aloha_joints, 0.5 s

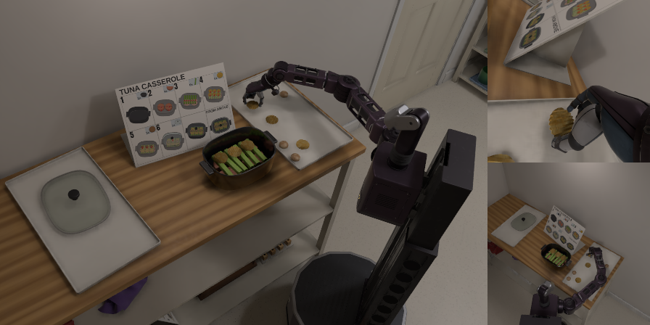R joints 89 52 -87 62 89 -55 -1, 642 -339 48, 1 1 -100, 98 19 1, 33, tips 12 7 105, 12 67 106, 5 37 57, -8 35 51, -18 34 46. Torso joints 566. Base. Camera 209 1154 1398, 19 -64 -74, -93 -35 6
[1.560, 0.899, -1.512, 1.076, 1.556, -0.955, -0.023, 0.41, 0.012, 0.007, 0.105, 0.012, 0.067, 0.106, 0.005, 0.037, 0.057, -0.008, 0.035, 0.051, -0.018, 0.034, 0.046, 0.566, 0.000, 0.000, 0.000]

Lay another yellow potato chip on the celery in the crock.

[1.707, 0.845, -1.570, 1.302, 1.517, -1.044, 0.187, 0.22, 0.012, 0.009, 0.105, 0.012, 0.065, 0.105, 0.005, 0.037, 0.059, -0.008, 0.034, 0.052, -0.018, 0.034, 0.047, 0.566, 0.000, 0.000, 0.000]
